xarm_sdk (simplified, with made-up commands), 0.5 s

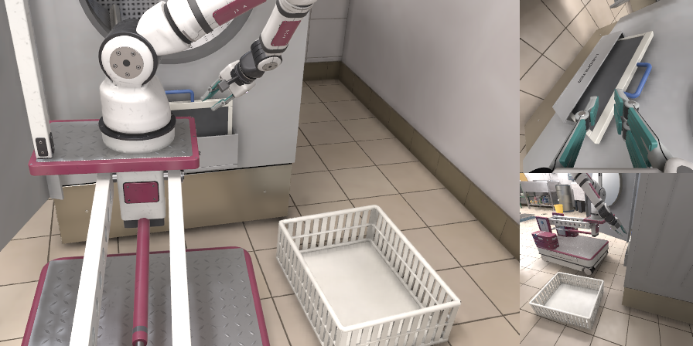R 682 -194 540, 46 51 -72, 49 53 69, 25. Camera -725 -76 1182, 83 -16 -53, -16 -99 5
arm.set_servo_cartesian([681.6, -194.3, 539.7, 136.1, -0.2, 137.7])
arm.set_gripper_position(180)

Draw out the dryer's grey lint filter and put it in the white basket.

arm.set_servo_cartesian([702.0, -184.2, 530.7, 136.2, -0.2, 138.6])
